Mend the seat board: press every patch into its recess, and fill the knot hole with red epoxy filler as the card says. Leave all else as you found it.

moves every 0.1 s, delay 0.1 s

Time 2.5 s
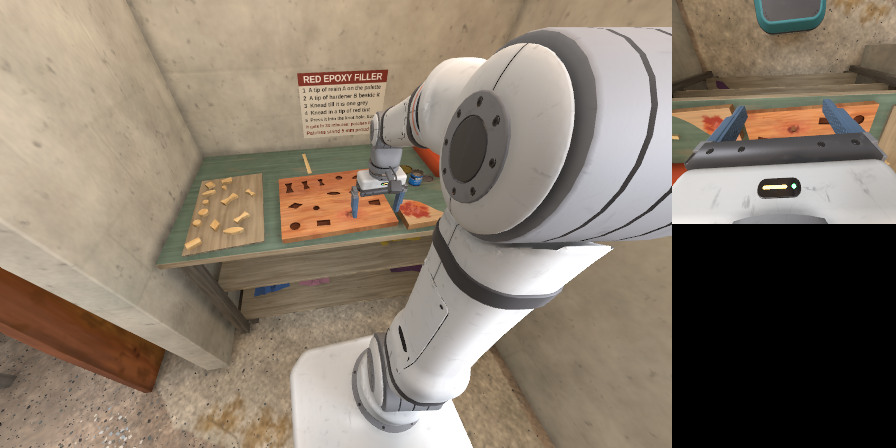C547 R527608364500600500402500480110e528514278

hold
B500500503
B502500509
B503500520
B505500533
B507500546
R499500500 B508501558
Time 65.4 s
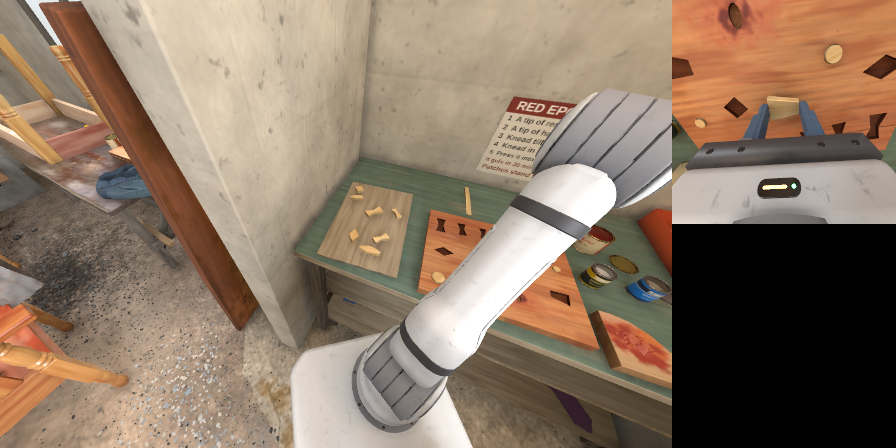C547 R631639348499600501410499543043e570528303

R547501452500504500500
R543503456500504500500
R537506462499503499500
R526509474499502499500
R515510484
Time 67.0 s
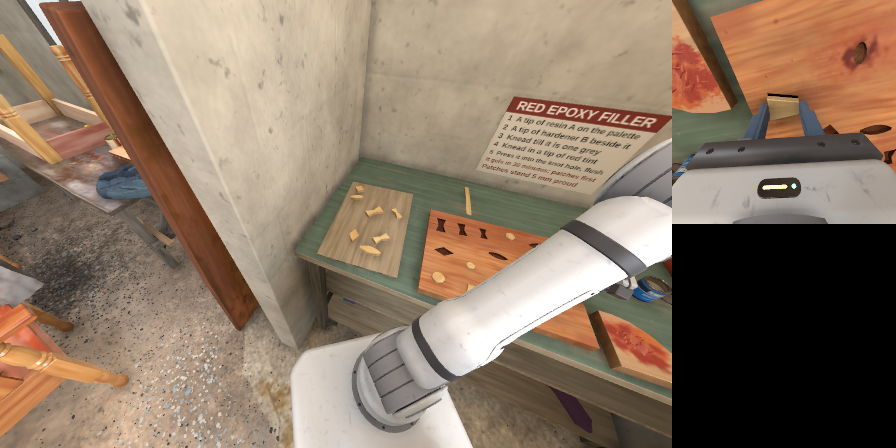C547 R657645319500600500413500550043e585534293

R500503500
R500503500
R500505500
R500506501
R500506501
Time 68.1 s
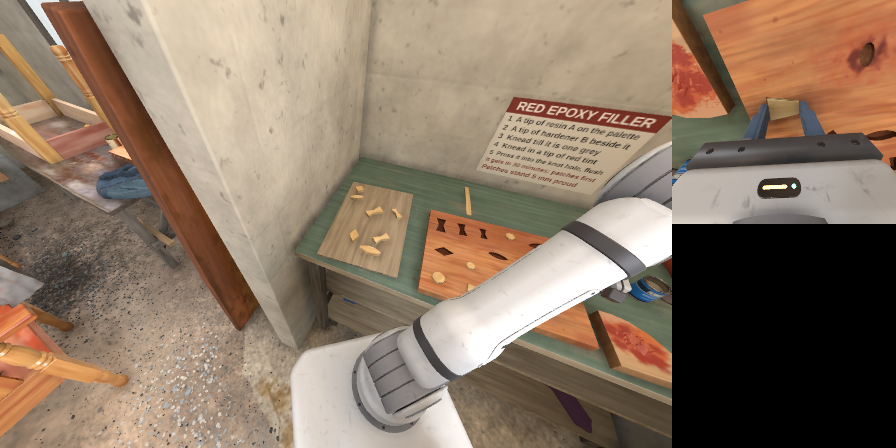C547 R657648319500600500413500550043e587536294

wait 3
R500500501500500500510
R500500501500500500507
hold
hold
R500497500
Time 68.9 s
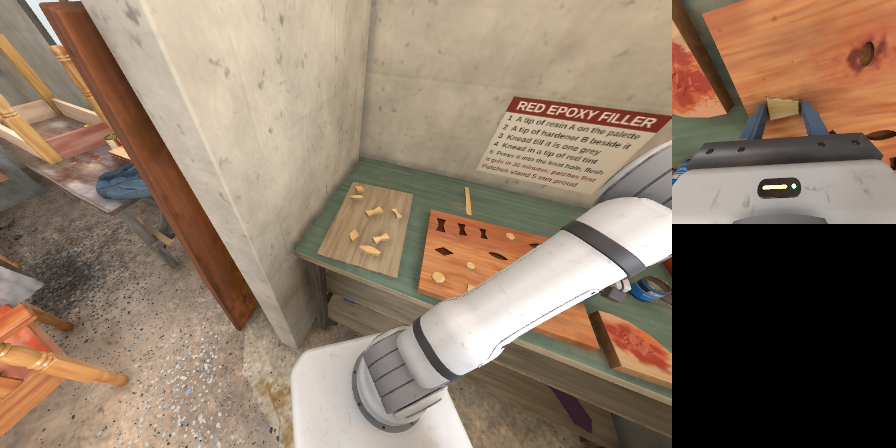C547 R657649320500600500413500550050e587536294

R500489500
R496482503500501500500
R485480513500503500500
R471484525500506500503
R460491535500509500500
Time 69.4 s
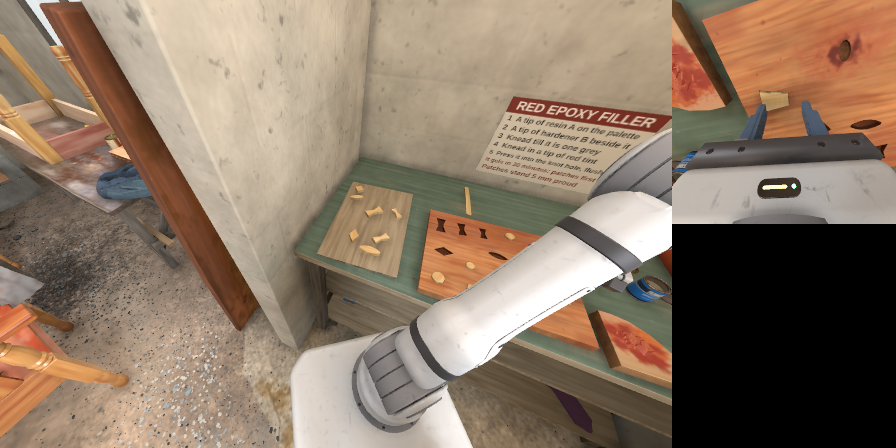C547 R653642323500600500415500553050e583533294

R454497540500510500504
R452500541500511501500
R451500542500511501500
R451500542500511500500
R451500542501511500503
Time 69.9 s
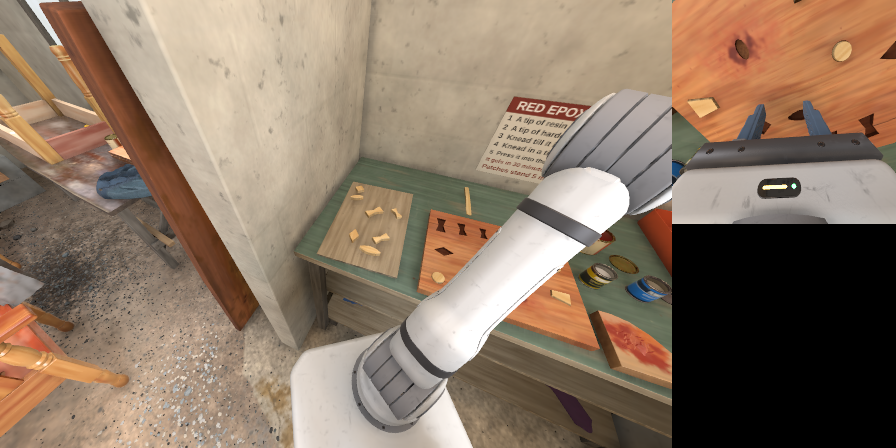C547 R629640345500600499427500568054e569527300

R452500541501511501500
R452500541500511501500
R452500542500510500500
R451500542500510500503
R452500542501511501500
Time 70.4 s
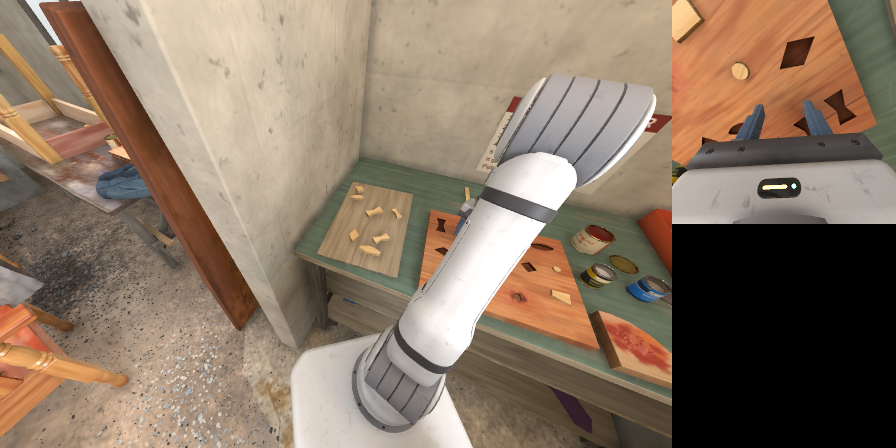C547 R603640367501600500441501581060e558526308

R452501542501511501500
R452500543500511500500
R452500543500511500503
R452500542501511501500
R453502540501510501500
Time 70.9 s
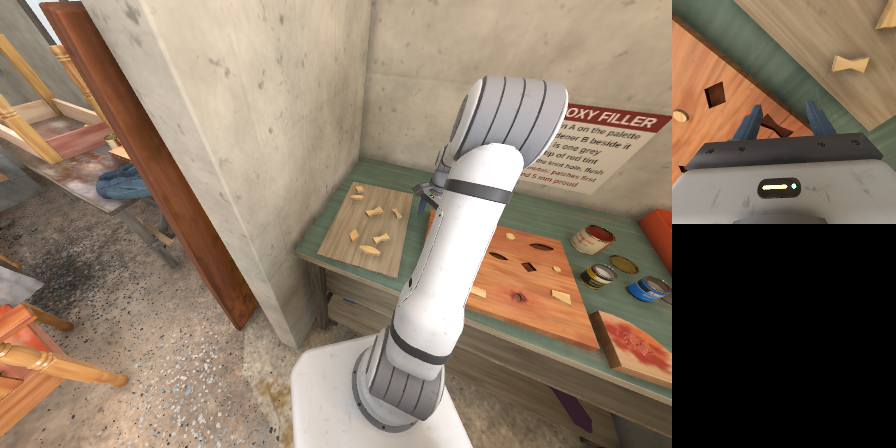C547 R578640390501600500459501591063e549528319

R458505536500507500500
R466507530500505500500
R477507521
R486505513
R494503506
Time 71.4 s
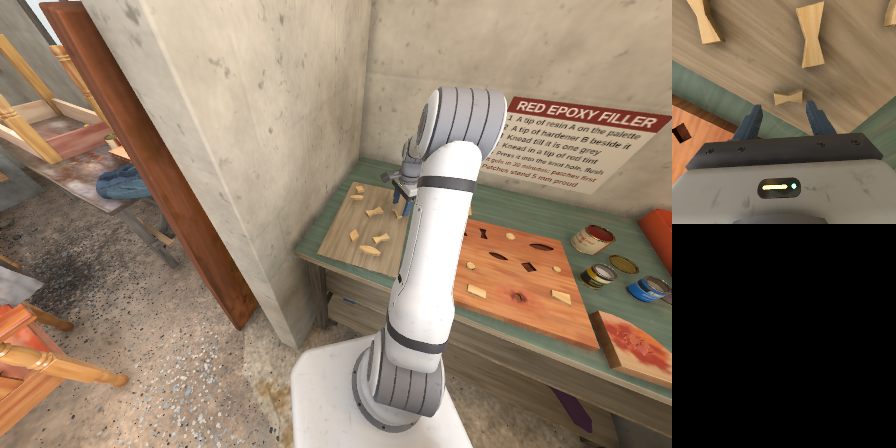C547 R560643406501600500469501595063e541533330

hold
hold
hold
R500504500
R500508500
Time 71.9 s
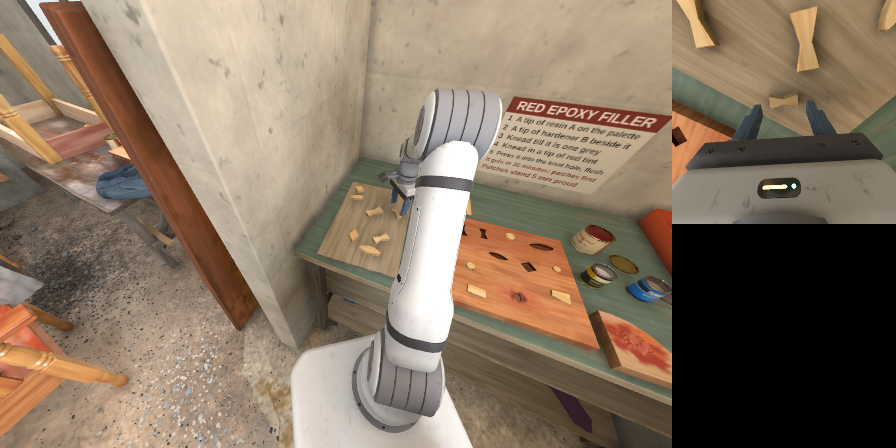C547 R559644407500600500469500595063e541534331

R500510499
R500510499
R500509499
R500508500
R500505500
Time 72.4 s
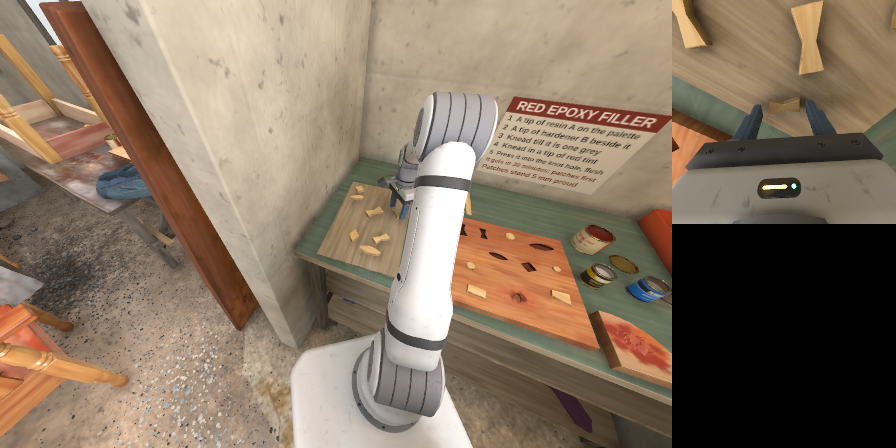C547 R559649406500600500469500595063e541536333

hold
hold
R500499500500500500472
hold
hold
hold
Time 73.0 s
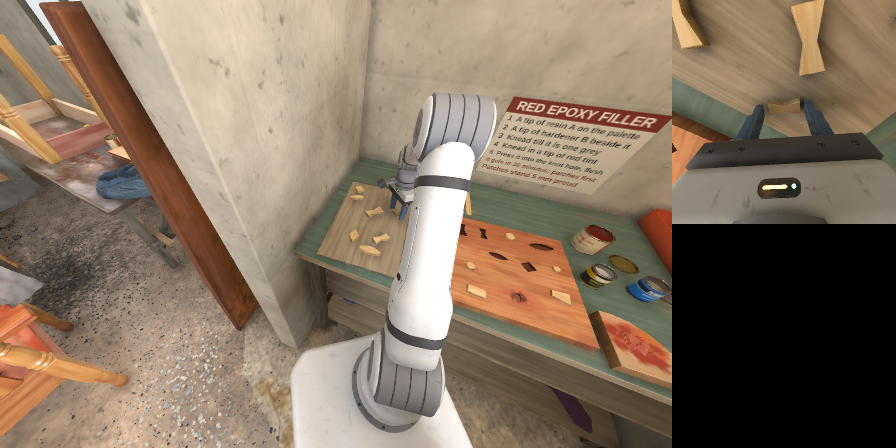C547 R559650406500600500469500595054e542536333

hold
hold
R500499500
R500491500
R502482499
R511474495500503500500
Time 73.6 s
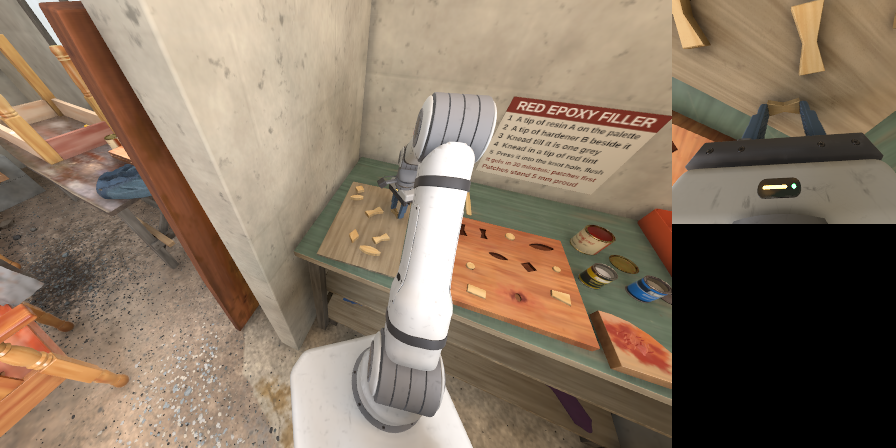C547 R559648406500600500469500595045e541536333

R522473491500506501500
R536482486500510501500
R546494483500512500500
R551500481500513499500
R551501481500514499500
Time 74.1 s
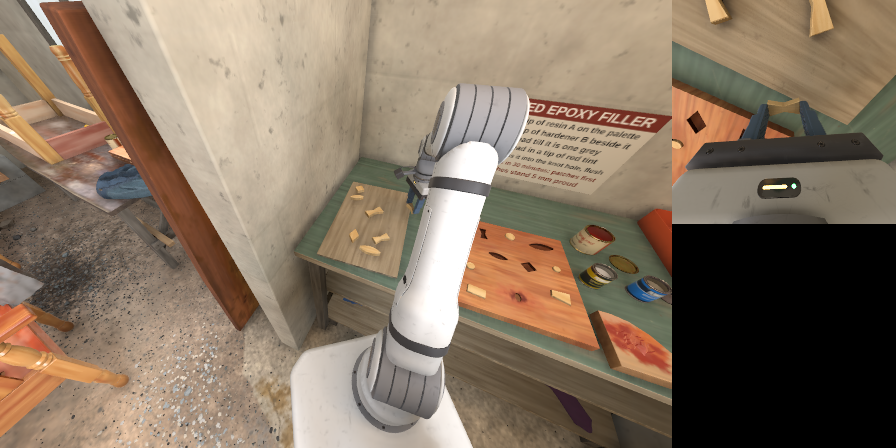C547 R573638401499600500482499598045e547532326

R550501481500514500500
R551501481500513500500
R551500481499513499500
R551499481499513499500
R550500481500513500500
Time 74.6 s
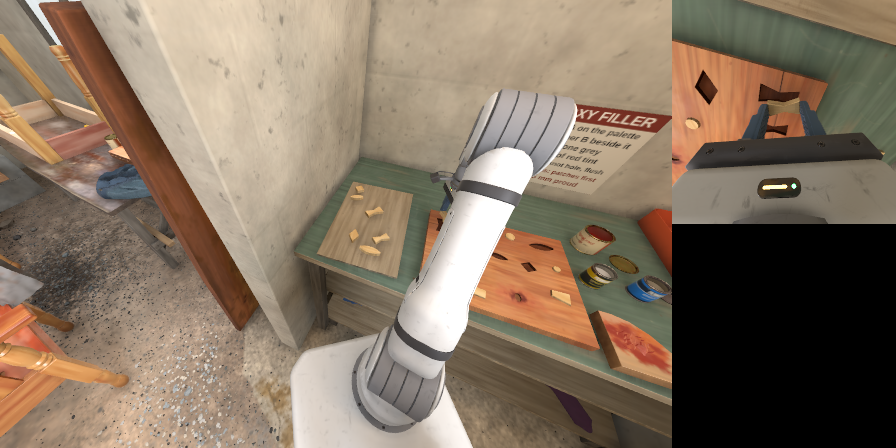C547 R600639390500600500506500600045e558533322

R550501481500513500500
R547504482500512499500
R543507484500510499500
R531509488500506500500
R518509492500503500500
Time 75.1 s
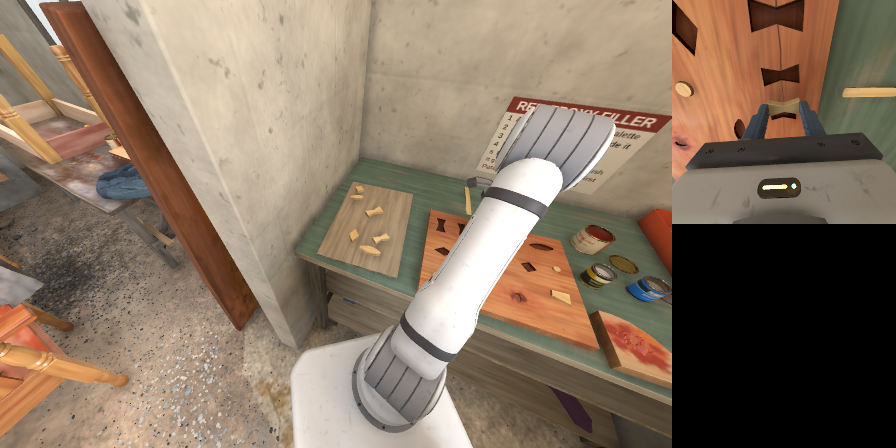C547 R625640380500600500528500596045e571537320

R508506497
hold
hold
hold
hold
R500502500
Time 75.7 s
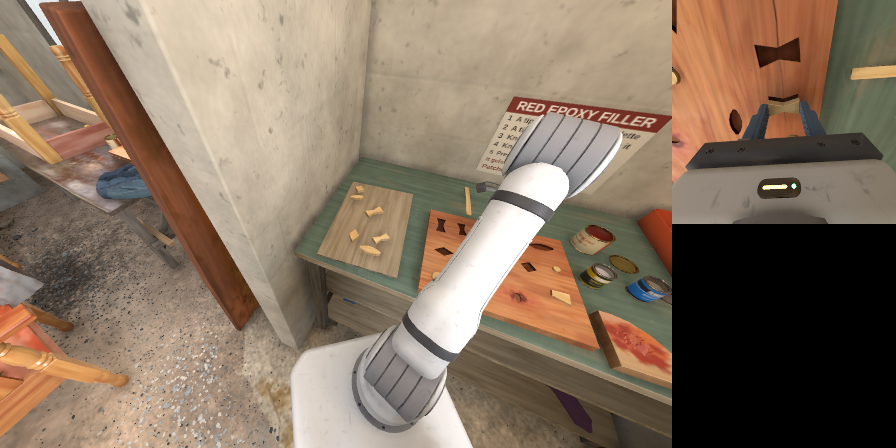C547 R630643378500600500531500595045e574539320

R500505500
R500506500
R500505500
R500504499
R500504499
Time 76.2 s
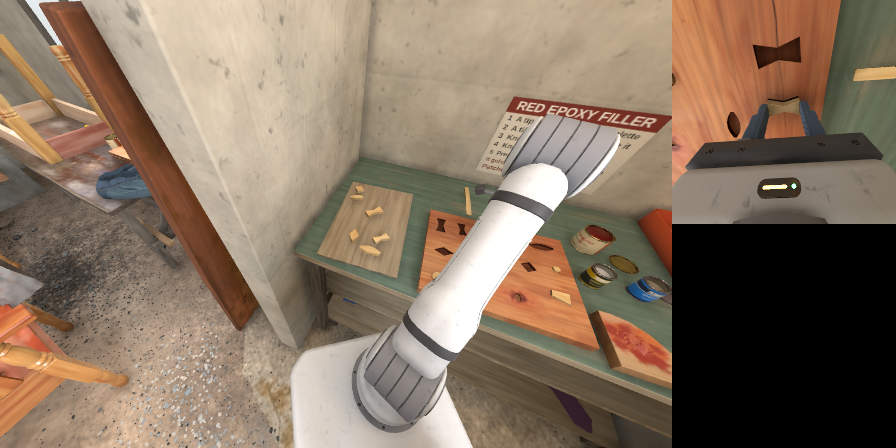C547 R630645378500600500531500595045e575540321

R500503500
R500503500
R500504500
R500504500
R500504500
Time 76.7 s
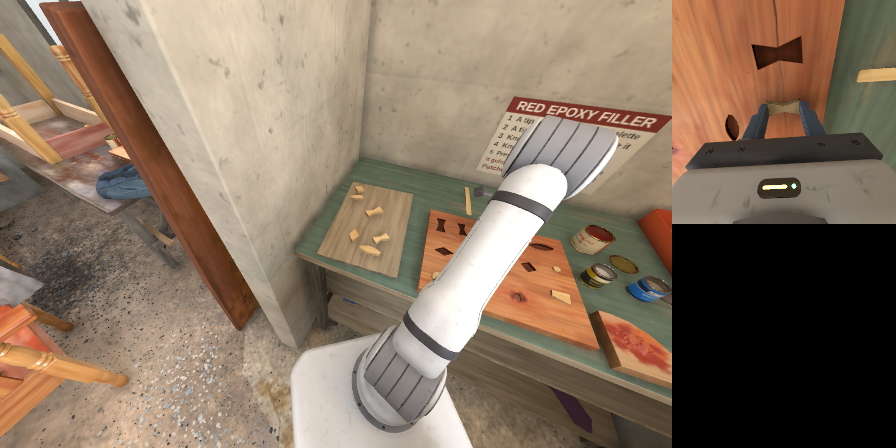C547 R630648378500600500531500595045e575541321

R500504500
R500505500
R500506500
R500500500
hold
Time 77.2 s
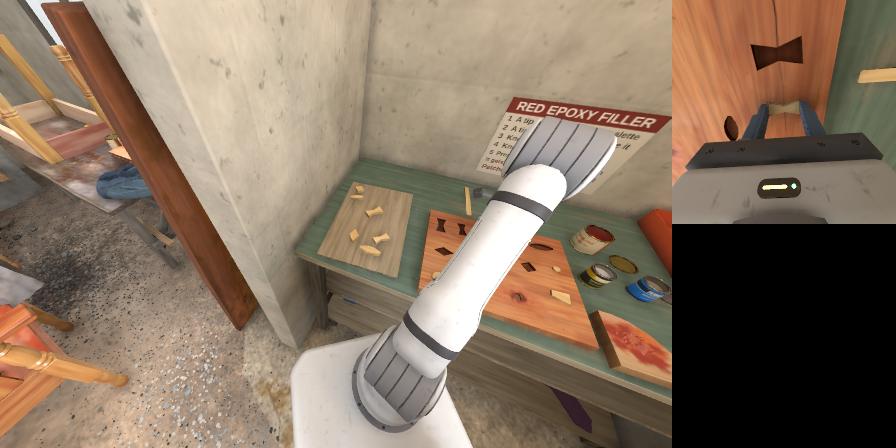C547 R631648379500600501531499595045e576541322

hold
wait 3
R500500500500500500510
R500500500500500500507
hold
hold
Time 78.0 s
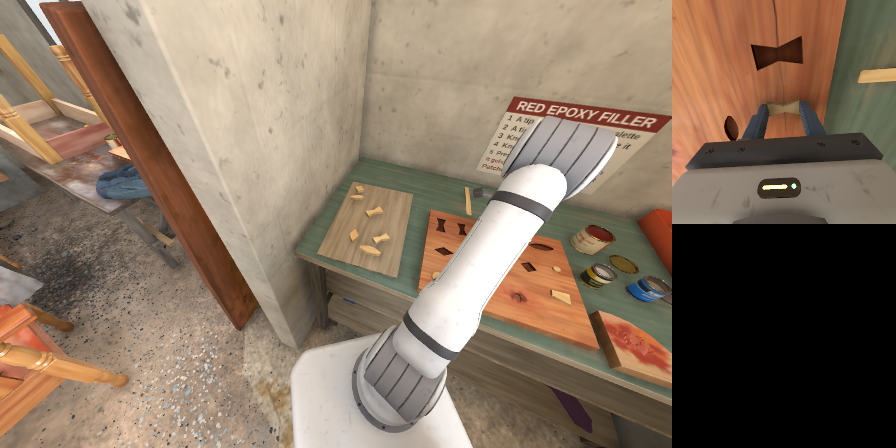C547 R630648378500600500531500595050e575541321

R500498500
R500491500
R496483500500499500500
R481480500500495500500
R465483500500490500500
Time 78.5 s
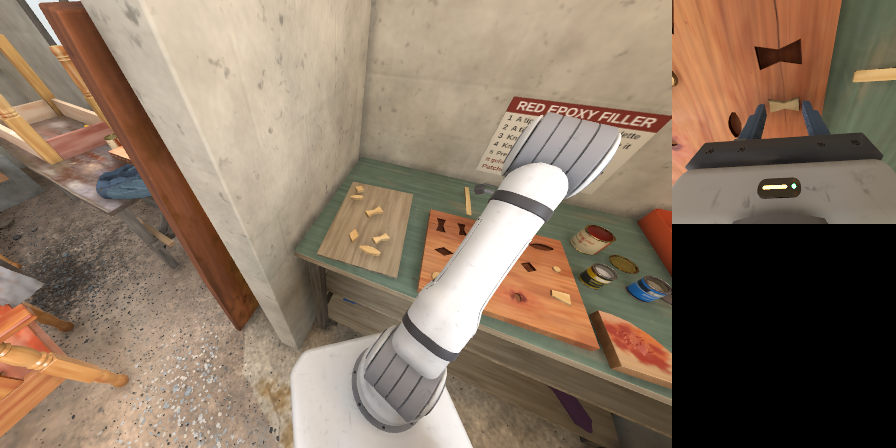C547 R629644378500600500530500595052e574540320

R450491500500485500500
R441497499500483500500
R437500499500482500500
R437500499500482500500
R438500499499481500500
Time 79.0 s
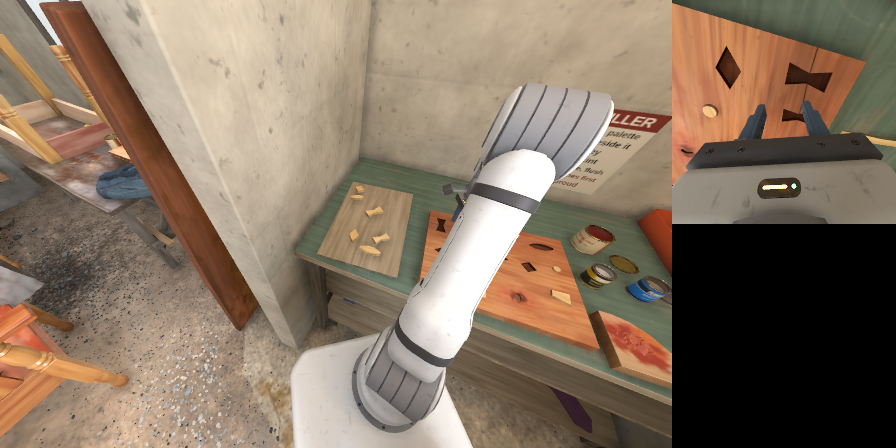C547 R600640379500600500501500600052e559529316

R438500499499481501497
R437500500500482501500
R437500500500482501500
R437500499500482501500
R438500499500482501500
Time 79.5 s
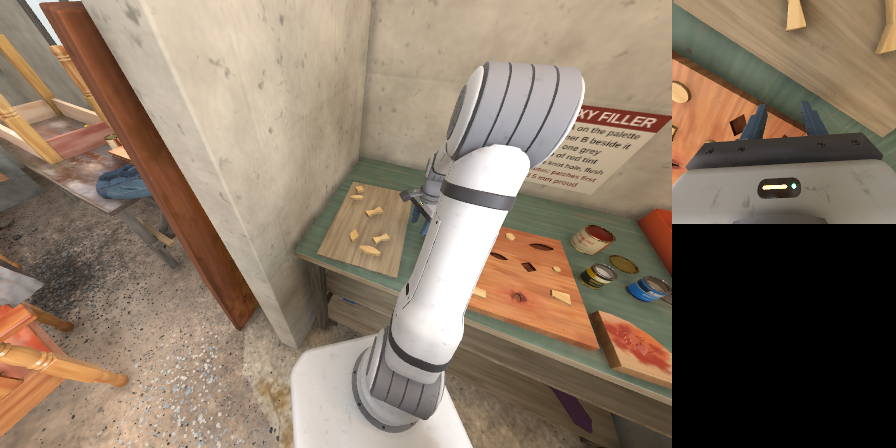C547 R567641379501600500468500595049e543523312

R438500500500482501500
R437500500500482501500
R437500500500482501500
R439501500500483501500
R446504500500487501500
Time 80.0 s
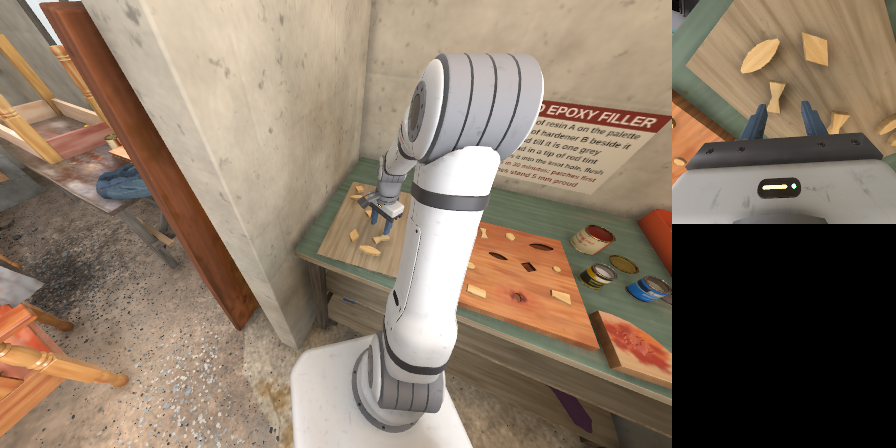C547 R534641379500600500438500579049e531521309

R455507500500492501500
R468507500500496501500
R480506501
R491503501
R497501500500500500500
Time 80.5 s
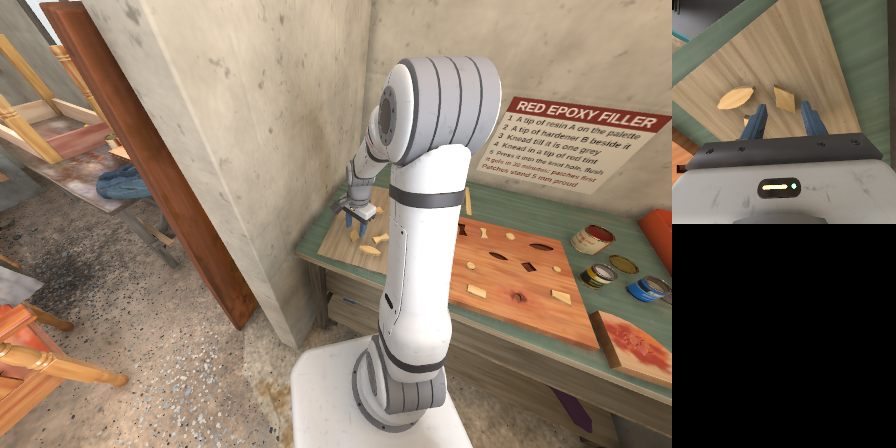C547 R516644379500600500430500571049e523522311

hold
hold
R501504500
R501508500
R500511500
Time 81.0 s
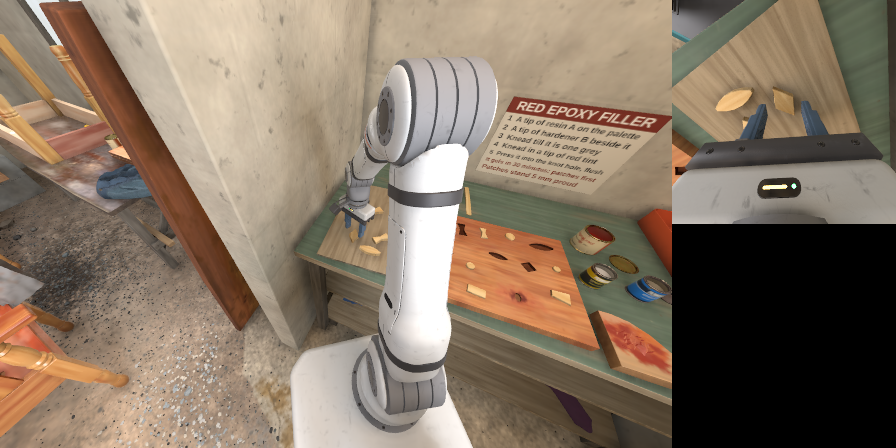C547 R516645379500600500430500571049e523522312

R500510500
R500509500
R500508500500500500471
R500505500
hold
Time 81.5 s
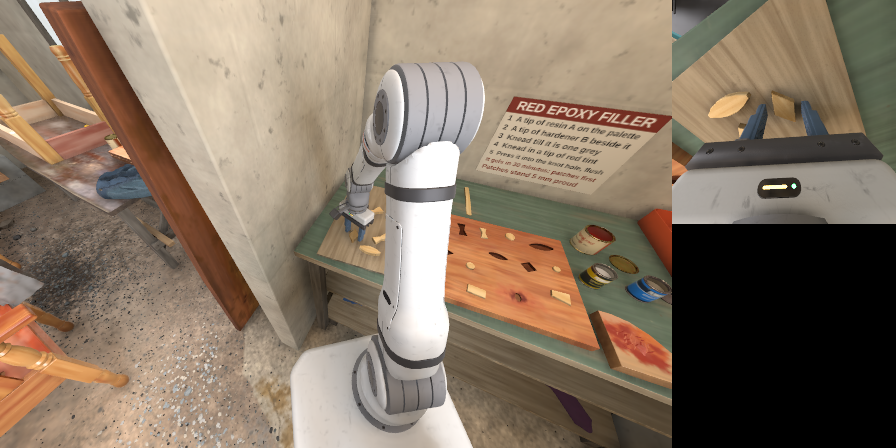C547 R515650379500600500430500571049e522524315

hold
hold
hold
R500498500
R500491500
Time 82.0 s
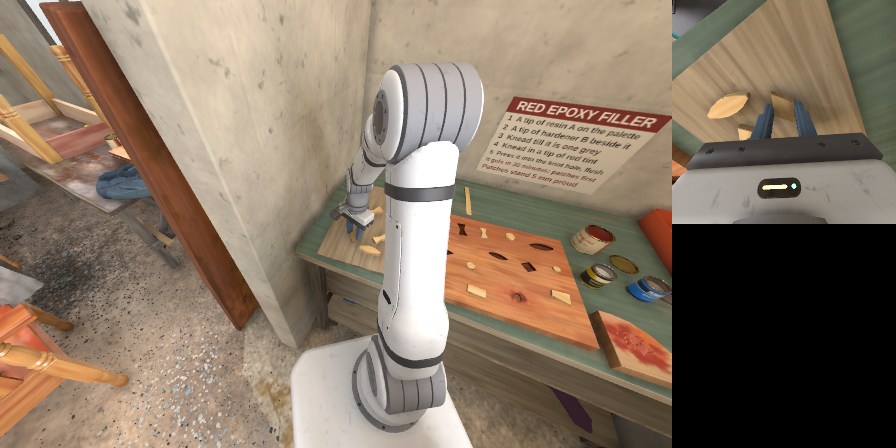C547 R516650379500600500430500571030e522524315

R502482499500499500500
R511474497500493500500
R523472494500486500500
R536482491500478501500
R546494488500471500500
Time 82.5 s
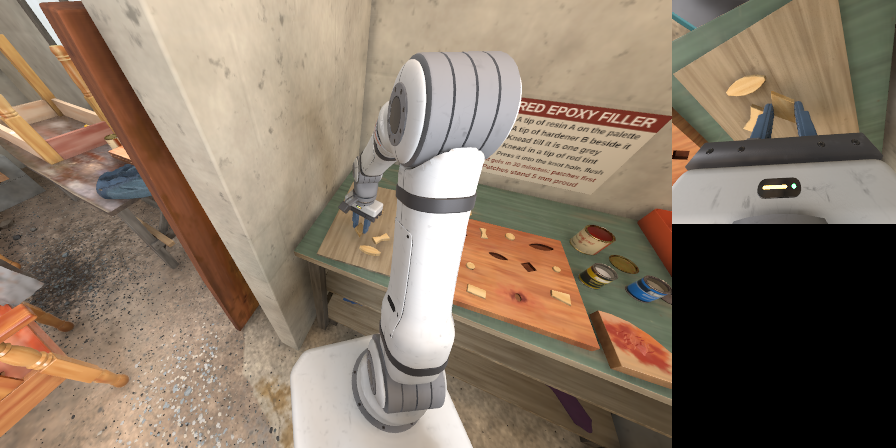C547 R522639377500600500420499561030e525520308

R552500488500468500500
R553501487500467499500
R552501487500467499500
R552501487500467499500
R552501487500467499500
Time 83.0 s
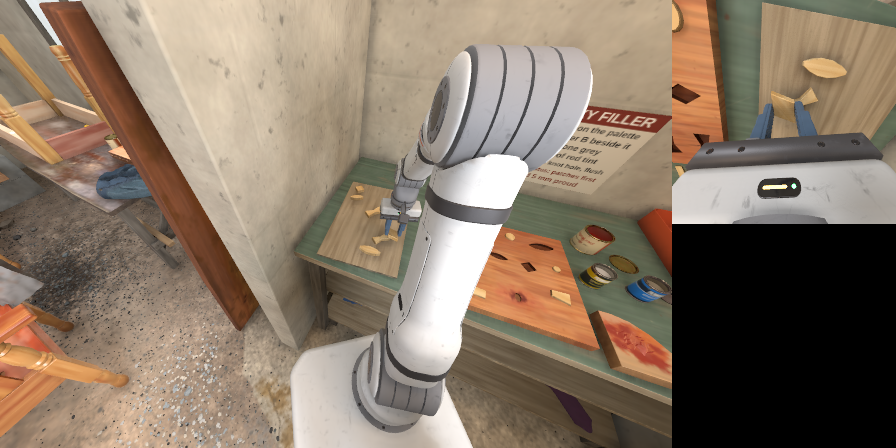C547 R549639370499600500400499506031e534519302

R553501487500467499500
R553501487500467499500
R552501487500467499500
R549503488500471499500
R544506489500476499500
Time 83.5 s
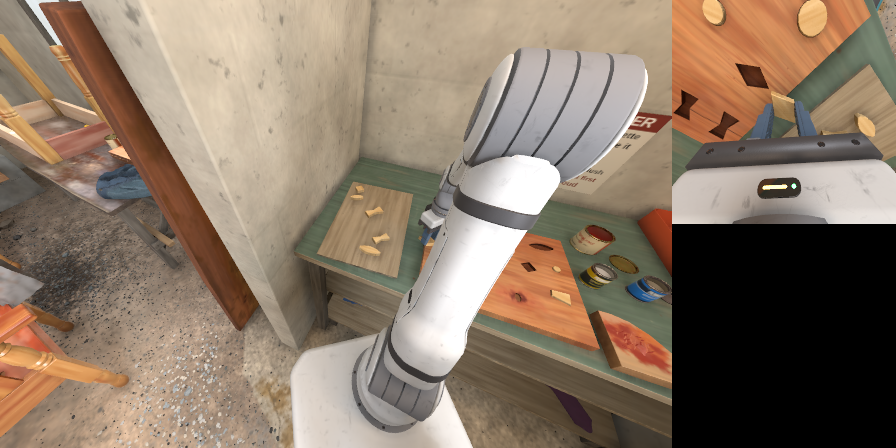C547 R577639363499600500414500449030e543519301

R532510492500485500500
R520510496500493500500
R509507499
hold
R500500499500500499500
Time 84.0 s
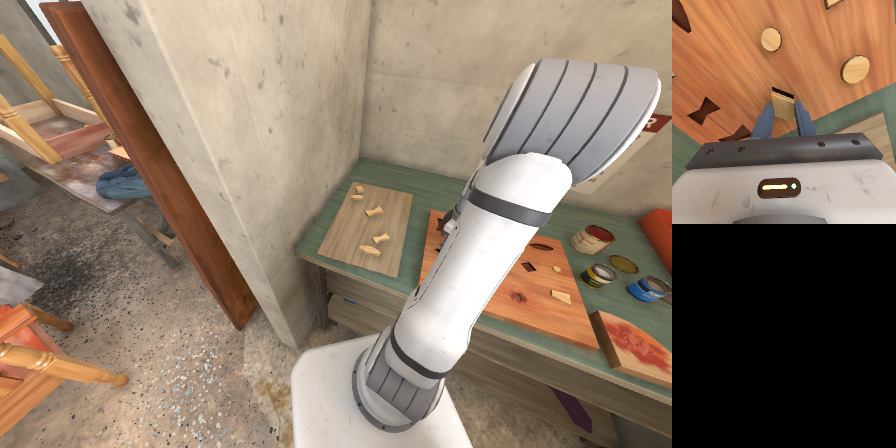C547 R589643360499600500425500433030e550522304

hold
hold
hold
R500502501
R501505500
R501506500
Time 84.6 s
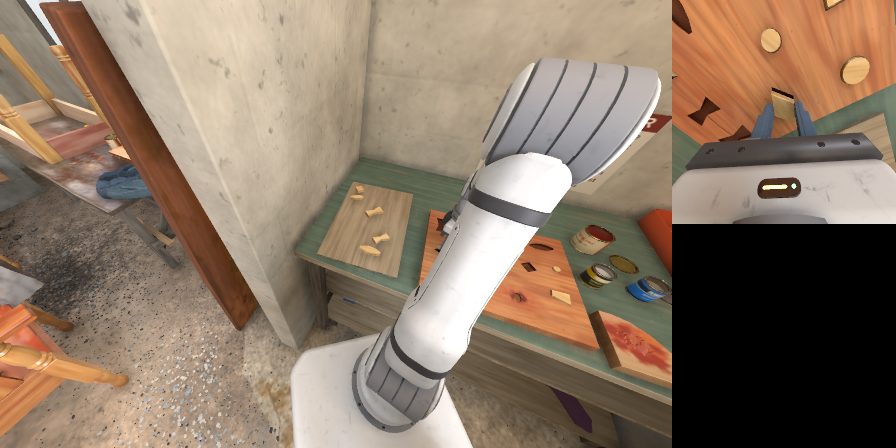C547 R589644360500600500425500433030e550522304

R500505500
R500504500
R500504500
R500503500
R500503500
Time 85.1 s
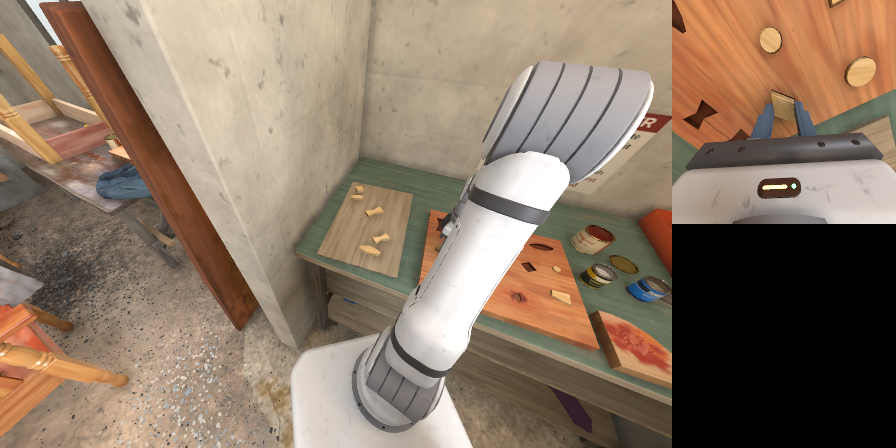C547 R589646360500600500425500433030e551522305

R500504500
R500505500
R500505500
R500504500
R500504500
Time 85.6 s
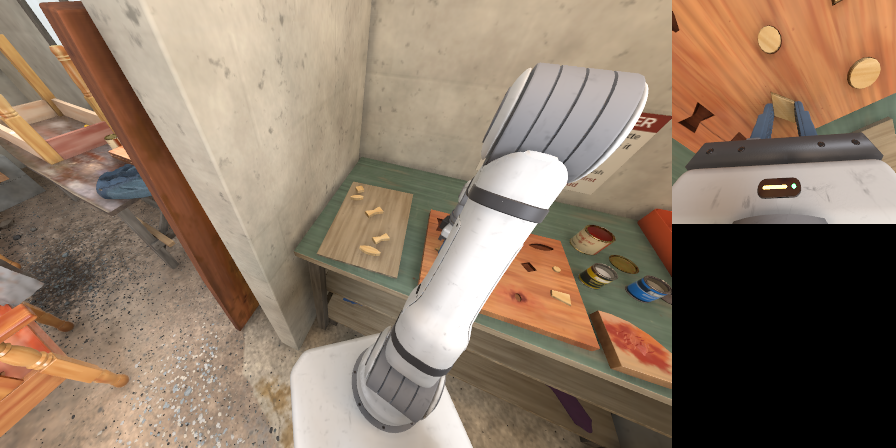C547 R589649360500600500425500433030e552523307

R500500500
hold
hold
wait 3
R500500500500500500510
R500500500500500500507
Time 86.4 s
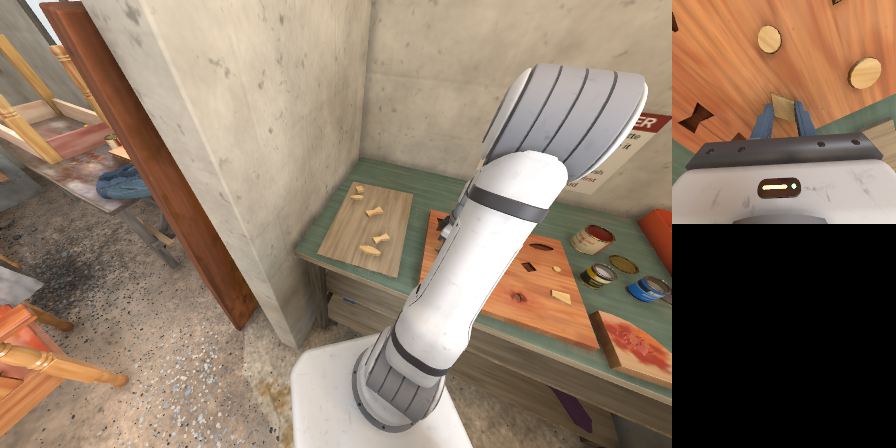C547 R589649360500600500425500433030e552523307

hold
hold
R500495500
R500486501
R494481508500501500500
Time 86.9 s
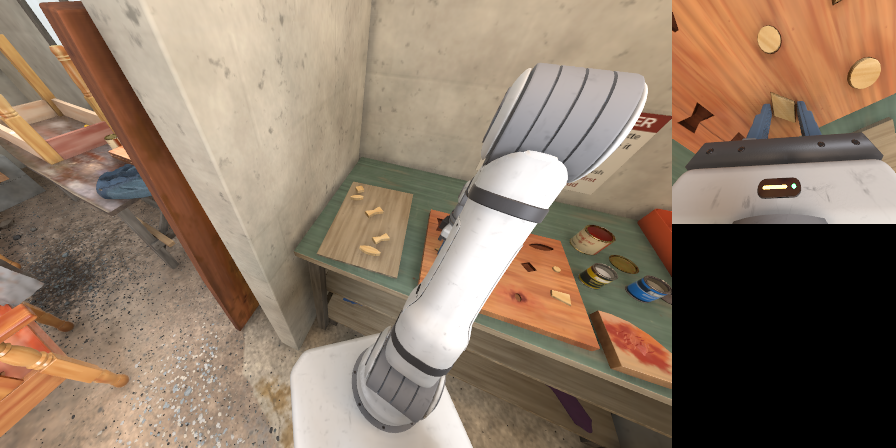C547 R589648360500600500425500433037e552523306

R484481521500503500500
R474486536500505500503
R466493546500507500500
R462499550500508501504
R461501552500508501500
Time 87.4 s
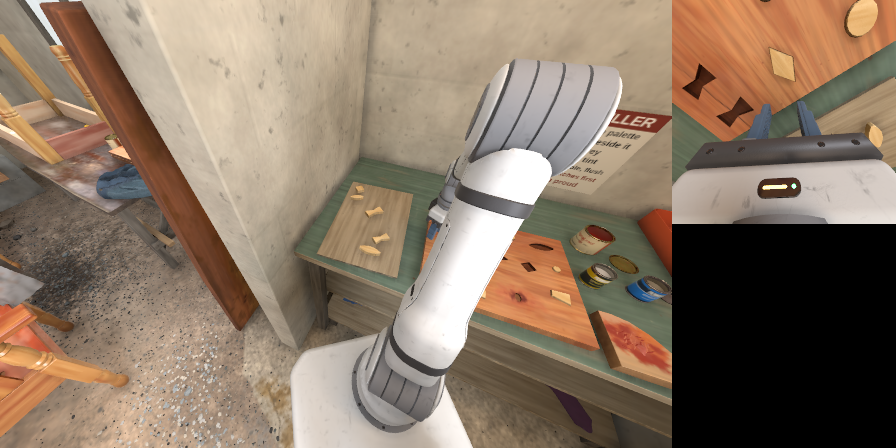C547 R579640373500600500421501439038e546523309

R461501552500508500500
R461501552500508500500
R461501552500508501503
R461501552501508501500
R461501552501508500500
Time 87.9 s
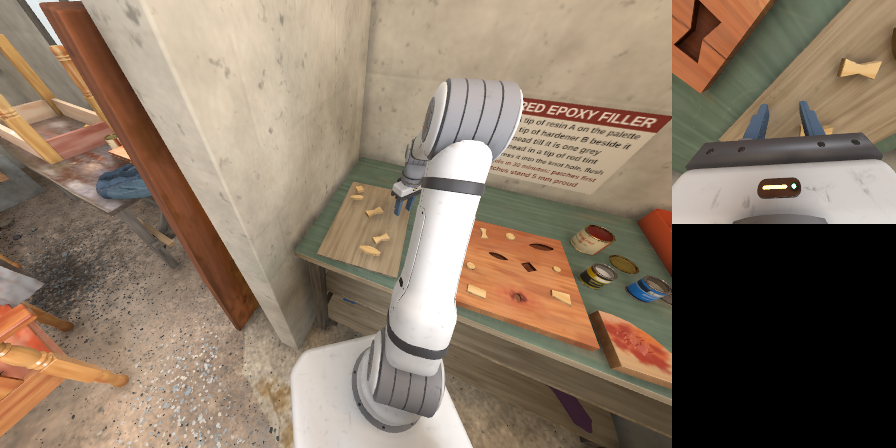C547 R559640401500600499413500451044e540531326

R461500552500508500500
R462501552500508500503
R462501552501508500500
R464502549501507501500
R468505543501505501500
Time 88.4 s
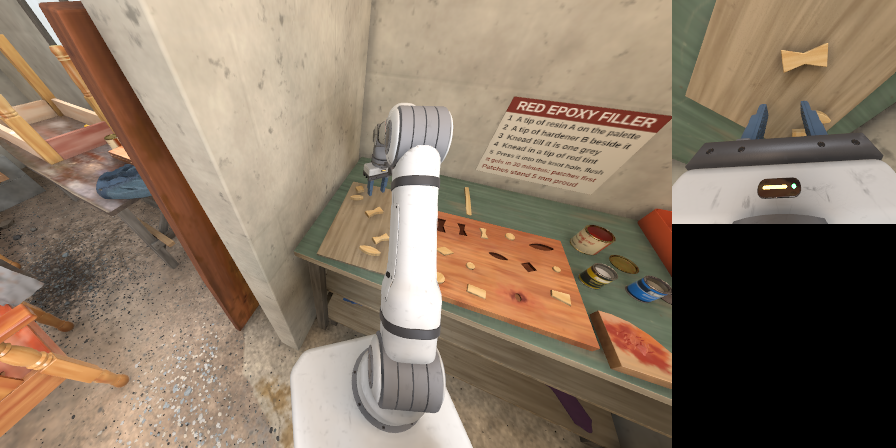C547 R538640429501600499406500465047e532545344

R475508534501503500500
R483507523
R491505513
hold
R499500501
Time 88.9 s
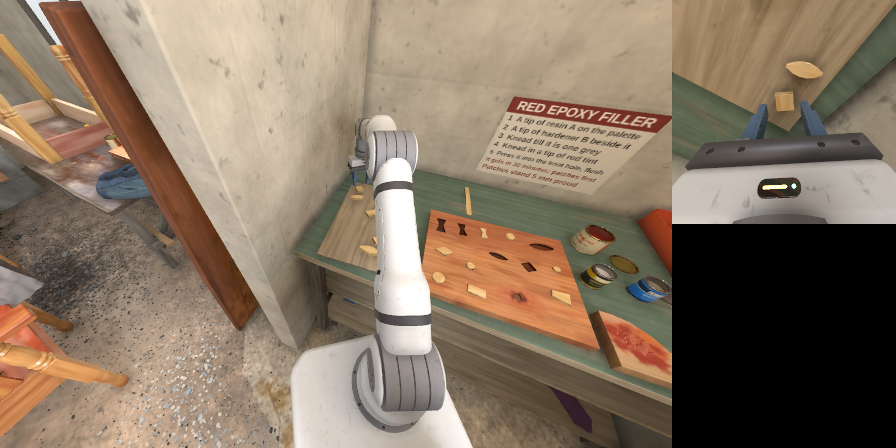C547 R526643445500600500405500470047e526560356

hold
hold
R500504499
R500508499500501500500
R500511500
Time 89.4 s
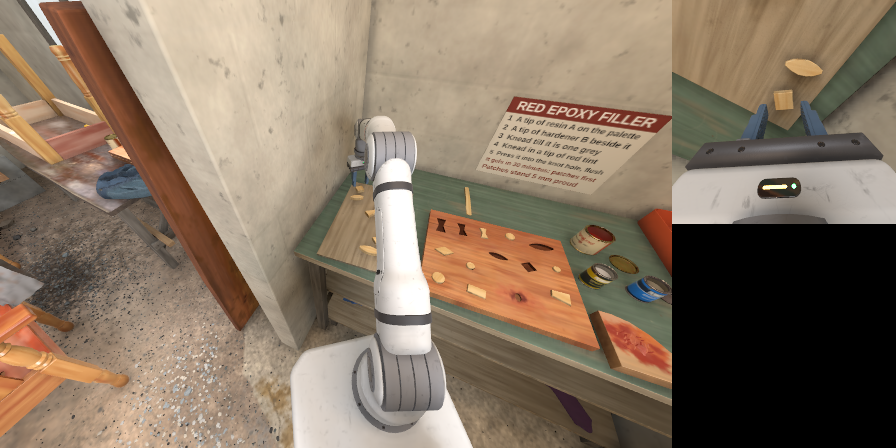C547 R526644445500600500405500470047e526560356

R501511500
R501509499
R500508499500500500472
hold
hold
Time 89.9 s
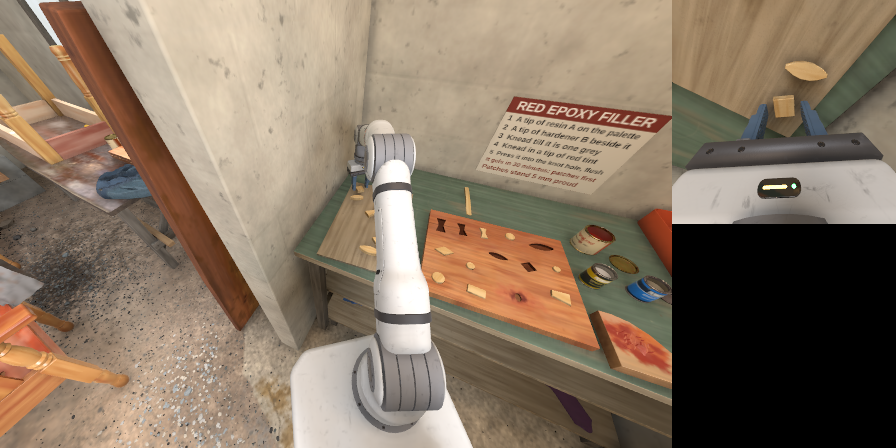C547 R526649445500600500404500471045e526562357

hold
hold
hold
R500498500
R500491500
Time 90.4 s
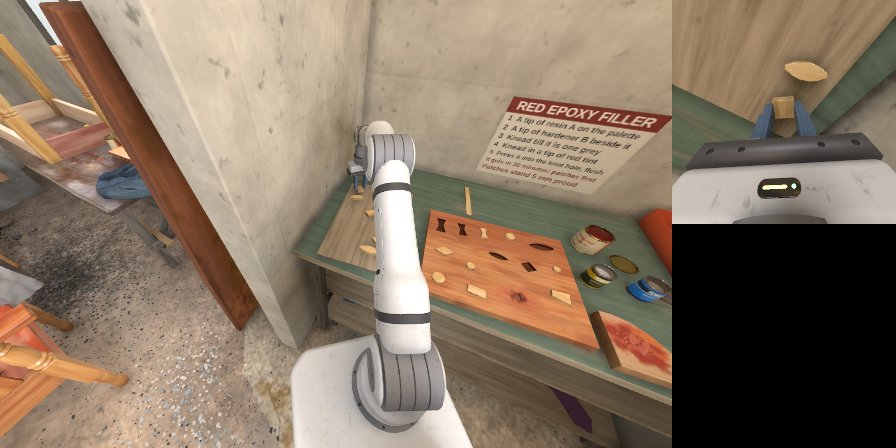C547 R526650445500600500404500470029e526562357

R502482499
R511474492
R522473483
R536482471500501501500
R546493462499502500500
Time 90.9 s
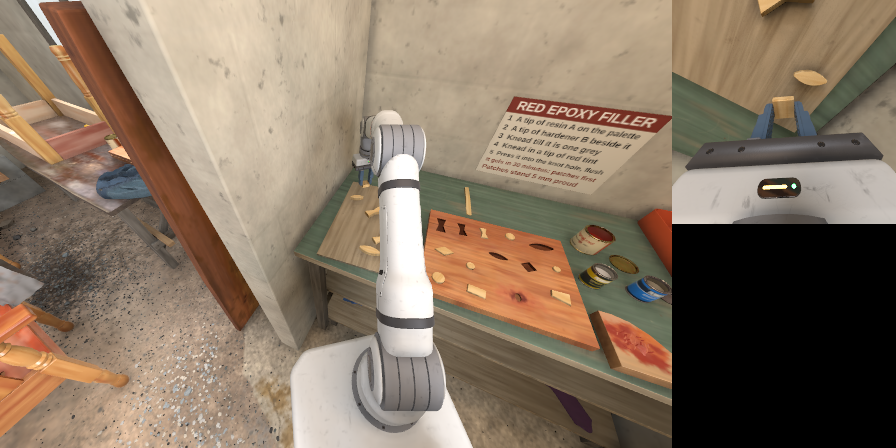C547 R532639440500600501404500471029e528555352

R551499459499502500500
R551500459500502500500
R551500458
R551500458499501500500
R551500459499502499500
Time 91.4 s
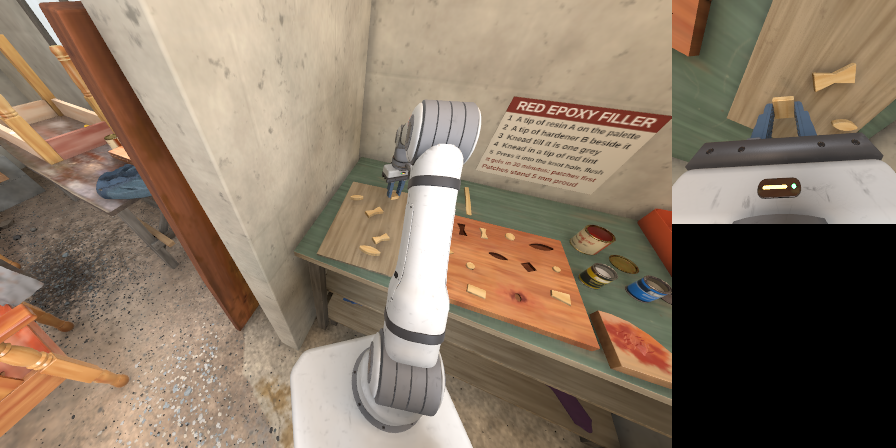C547 R559639418499600501404499474029e540540338

R551500459
R551499459500502500500
R551499459
R551500459
R551501459499502499500
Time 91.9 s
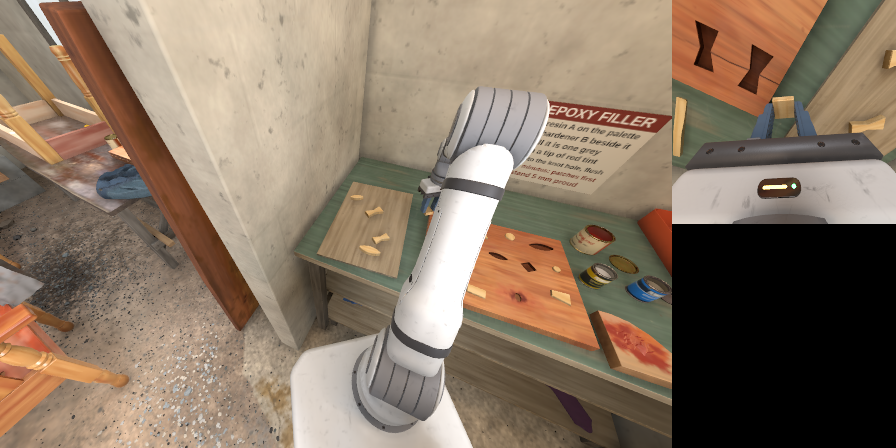C547 R586639396499600500403499476029e551533325

R551500459
R551500460500502499500
R551500459
R551500459500501500500
R551500459499502500500
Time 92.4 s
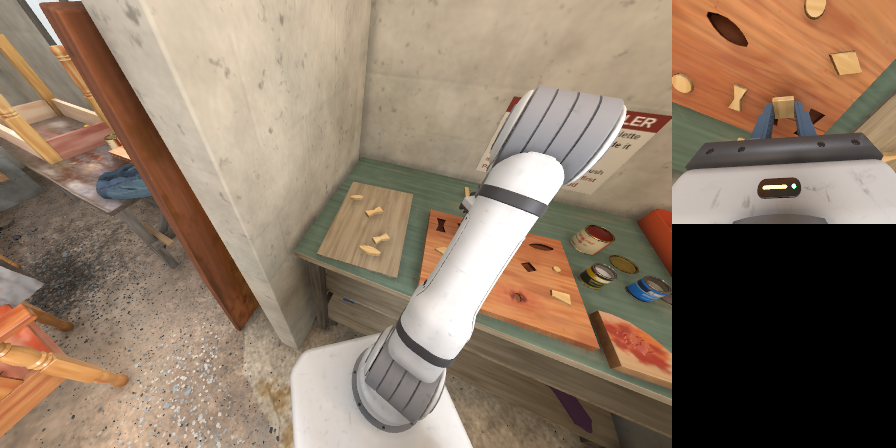C547 R613639374500600501402500479029e562530315

R551500460
R551500460500502499500
R550501460
R545503463
R539506469499501500500
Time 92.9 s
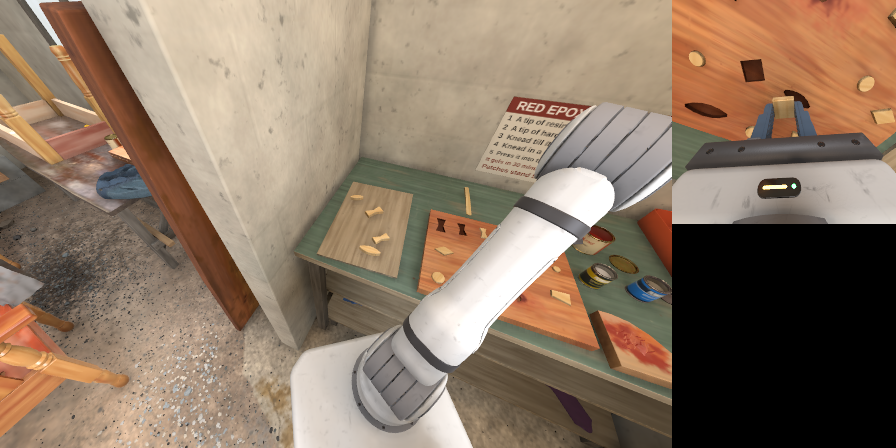C547 R640640352499600501402500482029e574532307

R527508479
R516510488
R507506495
hold
hold
